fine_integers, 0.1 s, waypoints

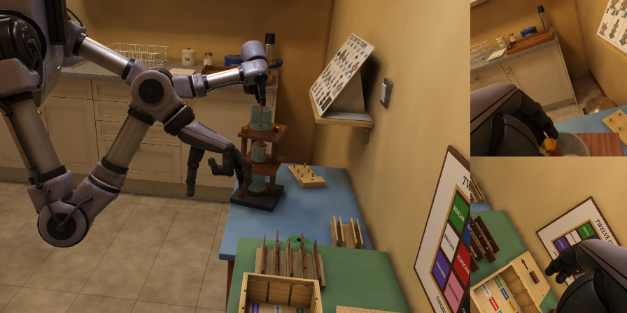R 430 -367 415, 7 -30 -95, 100 -4 8, 90, tips 15 -5 124, 25 99 125, 5 99 125, -11 40 66, -27 38 59. L 712 298 397, 27 2 -96, -7 -100 -4, 23, tips 15 -28 124, 22 -66 126, 5 -66 126, -11 -41 62, -27 -38 58. Base. Camera 300 -1056 792, 21 89 -40, 98 -21 5
43050,-36665,41531,20829,19697,-2286,8959,1451,-548,12449,2528,9900,12548,500,9921,12514,-1129,3993,6594,-2708,3777,5948,71199,29787,39677,-30841,1120,-4177,2348,1500,-2776,12446,2217,-6620,12568,500,-6630,12556,-1146,-4092,6219,-2708,-3763,5775,0,0,0

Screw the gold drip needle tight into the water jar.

43104,-36618,41515,20788,19762,-2273,8958,1471,-483,12453,2489,9887,12546,500,9842,12509,-1137,4023,6559,-2738,3781,5899,71223,29808,39810,-30913,1625,-3688,2422,1510,-2723,12447,2271,-6637,12569,500,-6738,12562,-1154,-4041,6580,-2664,-3771,5833,4,-20,4
